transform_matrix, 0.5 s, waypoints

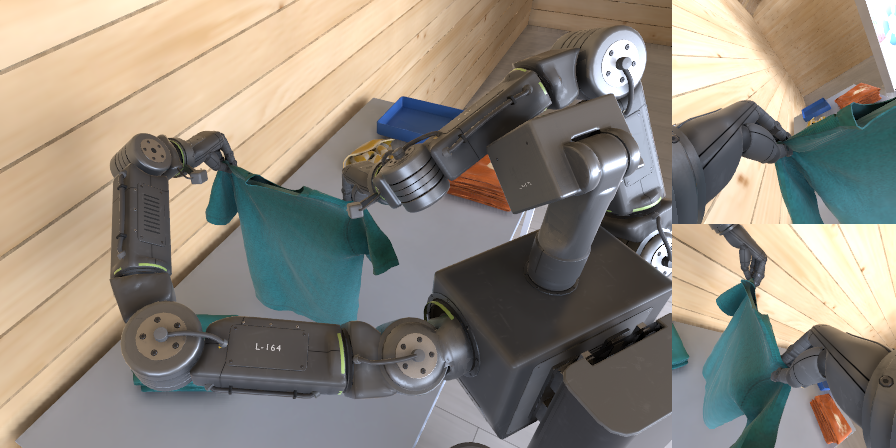R 334 161 448, 26 9 -96, 96 1 26, 0, tips 13 31 106, 18 42 106, 5 41 106, -10 38 102, -23 40 92. L 542 311 448, 18 -42 -89, -65 63 -43, 0, tips 8 -36 104, 18 -39 104, 3 -43 108, -11 -38 102, -24 -40 92. Base. Camera -223 419 981, 68 -28 -68, -42 -91 -5
right matrix: -0.029 0.965 0.262 0.334 0.996 0.005 0.090 0.161 0.086 0.264 -0.961 0.448; gripper: 0.000; thumb: 0.013 0.031 0.106; index: 0.018 0.042 0.106; middle: 0.005 0.041 0.106; ring: -0.010 0.038 0.102; little: -0.023 0.040 0.092
left matrix: -0.743 -0.645 0.176 0.542 -0.650 0.634 -0.418 0.311 0.158 -0.426 -0.891 0.448; gripper: 0.000; thumb: 0.008 -0.036 0.104; index: 0.018 -0.039 0.104; middle: 0.003 -0.043 0.108; ring: -0.011 -0.038 0.102; little: -0.024 -0.040 0.092
base: 0.000 0.000 0.000

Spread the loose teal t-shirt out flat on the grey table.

right matrix: -0.016 0.967 0.256 0.330 0.997 -0.005 0.082 0.168 0.081 0.256 -0.963 0.447; thumb: 0.018 0.068 0.085; index: 0.015 0.021 0.094; middle: 0.004 0.030 0.100
left matrix: -0.752 -0.637 0.170 0.541 -0.640 0.643 -0.420 0.315 0.158 -0.425 -0.891 0.447; thumb: 0.017 -0.067 0.086; index: 0.015 -0.023 0.096; middle: 0.004 -0.029 0.099; little: -0.023 -0.040 0.092
